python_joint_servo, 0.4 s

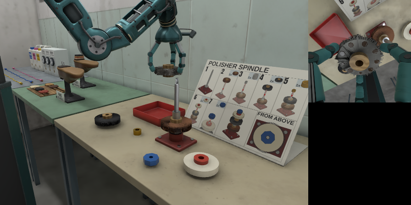R joints -26 25 104 27 -98 146, 463 241 256, 0 -1 -100, -32 -95 1, 100, tips 0 -59 153, 50 29 152, -51 29 153. Torso joints 832. Base. Camera 433 -603 389, -3 95 -31, 100 3 -1
arm.servo_j([-0.450, 0.432, 1.812, 0.477, -1.704, 2.543])
arm.gripper.move(0.100)
arm.move_thumb(0.000, -0.059, 0.153)
arm.move_index(0.050, 0.029, 0.152)
arm.move_middle(-0.051, 0.029, 0.153)
torso.move(0.832)
base.move(0.000, 0.000, 0.000)

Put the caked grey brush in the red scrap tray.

arm.servo_j([-0.628, 0.413, 1.565, 0.386, -1.394, 2.569])
arm.gripper.move(0.085)
arm.move_thumb(0.000, -0.035, 0.151)
arm.move_index(0.021, 0.010, 0.147)
arm.move_middle(-0.021, 0.011, 0.148)
